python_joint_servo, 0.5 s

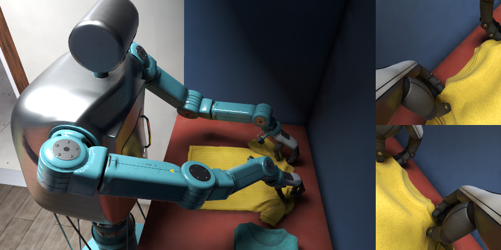R joints 75 -11 -100 37 -142 36 -119, 645 83 22, 16 5 -99, 94 31 17, 22, tips 15 28 124, 21 66 126, 4 66 125. L joints 44 19 -22 70 20 -59 11, 648 258 23, 5 -1 -100, -100 5 -5, 24, tips 15 -27 124, 21 -66 125, 4 -67 125. Torso joints 295. Base. Camera 393 -643 886, -11 77 -63, 99 15 1
right.servo_j([1.316, -0.185, -1.737, 0.644, -2.484, 0.623, -2.082])
right.gripper.move(0.022)
right.move_thumb(0.015, 0.028, 0.124)
right.move_index(0.021, 0.066, 0.126)
right.move_middle(0.004, 0.066, 0.125)
left.servo_j([0.759, 0.328, -0.379, 1.217, 0.357, -1.035, 0.201])
left.gripper.move(0.024)
left.move_thumb(0.015, -0.027, 0.124)
left.move_index(0.021, -0.066, 0.125)
left.move_middle(0.004, -0.067, 0.125)
torso.move(0.295)
base.move(0.000, 0.000, 0.000)

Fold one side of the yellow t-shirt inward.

right.servo_j([1.312, -0.196, -1.740, 0.620, -2.498, 0.607, -2.074])
right.gripper.move(0.042)
right.move_thumb(0.015, 0.018, 0.124)
right.move_index(0.021, 0.075, 0.126)
right.move_middle(0.004, 0.075, 0.125)
left.servo_j([0.775, 0.322, -0.380, 1.188, 0.360, -1.024, 0.192])
left.gripper.move(0.041)
left.move_thumb(0.015, -0.019, 0.124)
left.move_index(0.021, -0.075, 0.125)
left.move_middle(0.004, -0.075, 0.125)
